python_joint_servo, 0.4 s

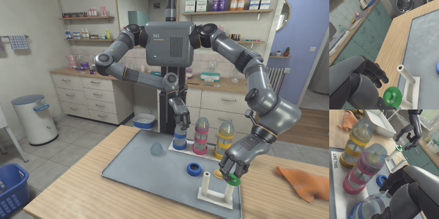R joints 59 28 -95 112 17 -64 81, 407 128 147, -1 0 -100, 82 58 -1, 44, tips 17 14 123, 26 74 125, 6 75 124, -14 42 56. L joints 47 50 -44 59 97 -58 -54, 674 324 157, -1 1 -100, -58 82 1, 49, tips 17 -11 124, 26 -75 124, 6 -76 125, -13 -40 67. Torso joints 833. Camera 1073 185 550, -88 -19 -44, -21 98 0
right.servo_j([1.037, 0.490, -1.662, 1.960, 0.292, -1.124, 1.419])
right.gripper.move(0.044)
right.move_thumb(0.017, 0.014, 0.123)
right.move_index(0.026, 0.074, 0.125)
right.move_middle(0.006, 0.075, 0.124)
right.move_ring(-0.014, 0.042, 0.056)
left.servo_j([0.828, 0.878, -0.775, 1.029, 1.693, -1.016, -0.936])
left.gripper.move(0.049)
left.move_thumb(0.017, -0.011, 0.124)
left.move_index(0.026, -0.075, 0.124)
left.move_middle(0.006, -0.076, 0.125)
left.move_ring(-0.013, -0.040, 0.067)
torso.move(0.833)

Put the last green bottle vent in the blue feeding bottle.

right.servo_j([1.036, 0.489, -1.662, 1.959, 0.292, -1.124, 1.419])
right.gripper.move(0.029)
right.move_thumb(0.018, 0.022, 0.123)
right.move_index(0.026, 0.069, 0.124)
right.move_middle(0.006, 0.071, 0.124)
right.move_ring(-0.013, 0.042, 0.057)
left.servo_j([0.826, 0.855, -0.774, 0.995, 1.691, -1.009, -0.960])
left.gripper.move(0.035)
left.move_thumb(0.017, -0.018, 0.124)
left.move_index(0.026, -0.069, 0.124)
left.move_middle(0.006, -0.068, 0.125)
left.move_ring(-0.013, -0.040, 0.066)
